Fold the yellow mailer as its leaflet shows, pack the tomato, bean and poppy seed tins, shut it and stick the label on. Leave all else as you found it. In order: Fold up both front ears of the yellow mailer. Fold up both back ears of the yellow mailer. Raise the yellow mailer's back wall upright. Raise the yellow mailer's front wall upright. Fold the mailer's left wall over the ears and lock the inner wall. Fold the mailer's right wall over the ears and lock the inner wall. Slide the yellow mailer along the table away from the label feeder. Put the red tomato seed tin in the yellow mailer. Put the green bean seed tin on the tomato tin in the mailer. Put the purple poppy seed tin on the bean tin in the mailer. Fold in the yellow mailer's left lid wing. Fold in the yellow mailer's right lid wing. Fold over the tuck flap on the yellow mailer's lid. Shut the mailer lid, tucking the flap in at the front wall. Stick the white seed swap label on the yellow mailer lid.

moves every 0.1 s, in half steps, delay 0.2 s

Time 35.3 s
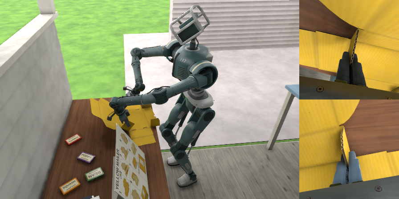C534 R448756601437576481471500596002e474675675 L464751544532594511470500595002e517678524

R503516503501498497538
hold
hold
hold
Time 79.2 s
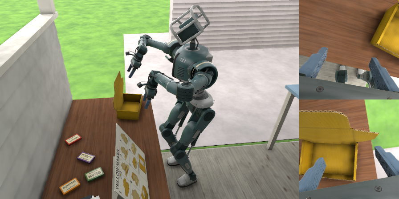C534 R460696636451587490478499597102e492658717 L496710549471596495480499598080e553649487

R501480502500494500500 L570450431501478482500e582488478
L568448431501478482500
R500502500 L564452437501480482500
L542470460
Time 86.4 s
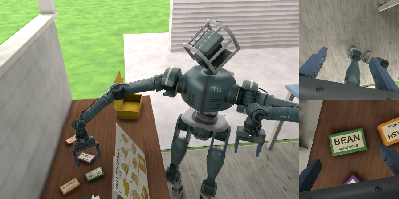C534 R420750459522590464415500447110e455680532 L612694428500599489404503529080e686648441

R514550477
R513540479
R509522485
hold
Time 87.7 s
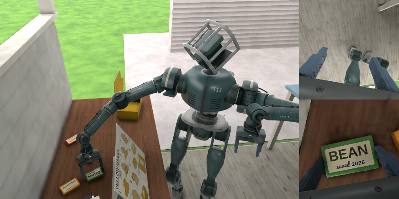C534 R424765453522590464415500448094e458686525 L612694428500599489404503529080e686648441

hold
R500500500500500500490
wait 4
R493468509
R488436518
R490414522
R497412519500502500500e482452545
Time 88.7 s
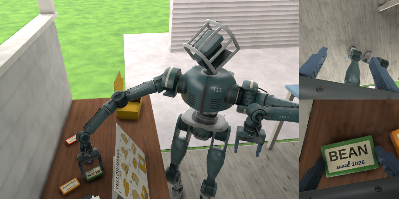C534 R422758454522591464415500448093e456683529 L612694428500599489404503529080e686648441

R507404510502506499500e486450543
R518398501501508497500e491456539
R524394494499508498500e493462534
R525392492500510500500e495464528
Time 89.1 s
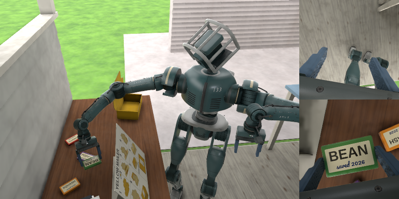C534 R423738456521591463413500451093e453673538 L612694428500599489404503529080e686648441

R527396493500510500500e494464522
R527394491500510500500
R527392493499510498500
R529392492499510498500
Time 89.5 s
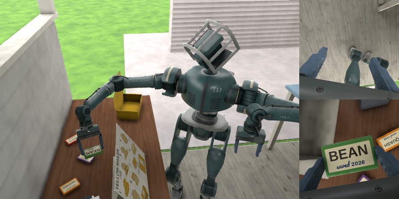C534 R428716455517591461409499458093e452666543 L612694428500599489404503529080e686649441

R536398493502510499500
R547404493502512499500
R565416494500516500500
R580436498500518500500
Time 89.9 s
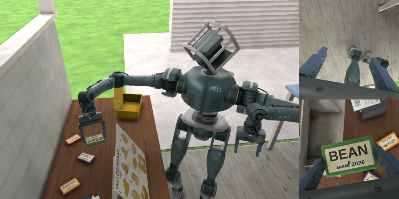C534 R436694453514591460406500466093e452661544 L612694428500599489404503529080e686649441

R596458500499518498500
R603480501501518497500
R608498503501518497500e501492506
R609510505501516497500e501490502
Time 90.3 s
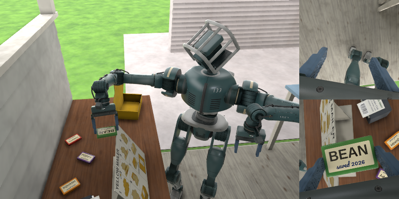C534 R455684452509591458402499479093e453659546 L612694428500599489404503529080e686649441

R607518506501516497500
R606524504502516499500
R605530501500516500500
R604534499499516498500
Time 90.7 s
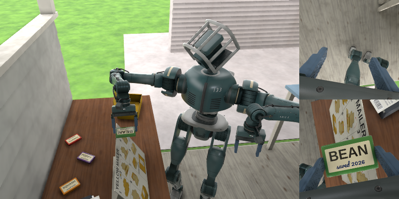C534 R478687453503591458400500491093e453658545 L612694428500599489404503529080e686648441

R601542498501514497500
R599546497502514499500
R595552492500514500500
R592558491500512500500e515504418
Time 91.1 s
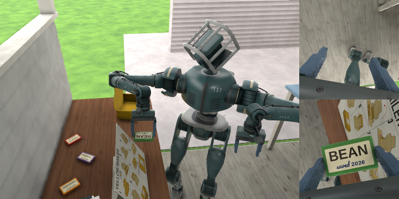C534 R499695452499591458400500502093e453658534 L612694428500599489404503529080e686648441

R589562490499510498500
R587564489501512497500
R586564487502512499500
R586566487500510500500
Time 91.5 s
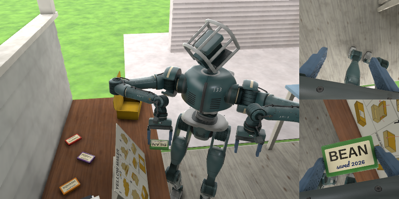C534 R518708450496591458401500510093e458660515 L612694428500599489404503529080e686648441

R586566487500510500500
R584566488500512500500e562538412
R586566487500510500500e571540417
R580562487500510500500e571538428
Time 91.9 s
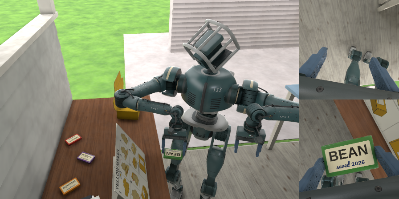C534 R536722447492591459402500518093e470668494 L612694428500599489404503529080e686648441

R551540491
R518512497
R501500502499500498500
hold
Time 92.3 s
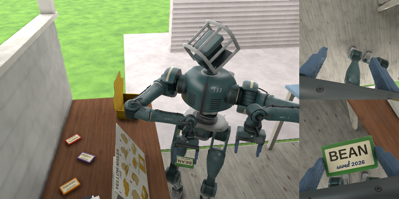C534 R548730445490591459403499523093e480673484 L612694428500599489404503529080e686649441

hold
hold
B499499495
B497498486
B495496476
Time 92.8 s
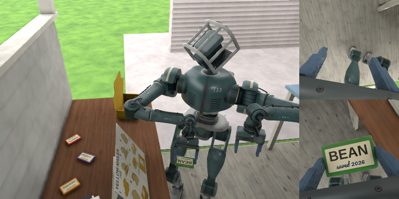C534 R548730446491591459403500523093e479674485 L612694428500599489404503529080e685649440

B493494466
B492493456
B490492448
B488491440
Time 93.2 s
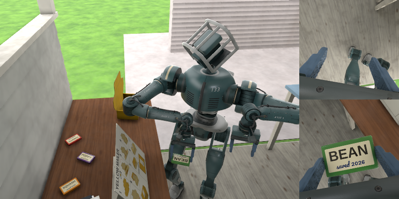C534 R540730452487591460405500530093e474674499 L603694429499599489407503536080e675649435

R500498500 B487490433
B486489428
B485488424
B484488420
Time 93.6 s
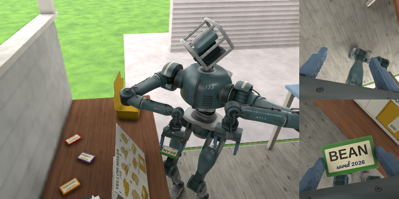C534 R525730468480591462412500547093e469673528 L582694434497599490415503553080e654648427

B484488417
B483488416
B484487417
B484487417
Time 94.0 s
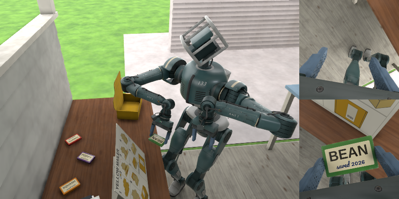C534 R510730493472591468425500566093e469673564 L558694446495599490430503571080e625648422

B485488421
B485489425
B486490430
B488491437
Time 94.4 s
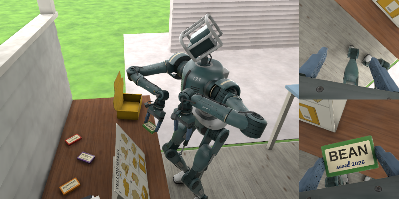C534 R501730520465591476443500582093e478673599 L537694464493599492448503586080e597648425

B489491445
B491492453
B493494461
B495496471
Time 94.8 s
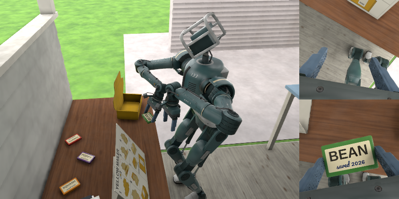C534 R499730542462591482458500591093e490673622 L524694480492599493464503593080e578648430

B496497481
B498498491
B500499494
B502498489
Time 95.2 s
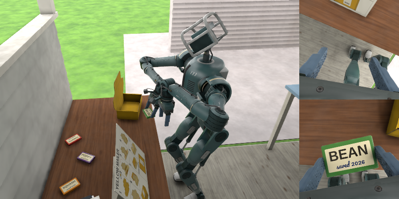C534 R499730551460591485466500594093e495673630 L520694488491599494472503596080e571648433

B504497479
B505495468
B506493458
B507491449
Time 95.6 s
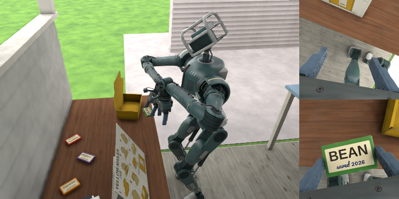C534 R498730556460591487470500595093e497673636 L515694492491599494476503597080e562649436

B508490441
B509489435
B510488429
B511487423
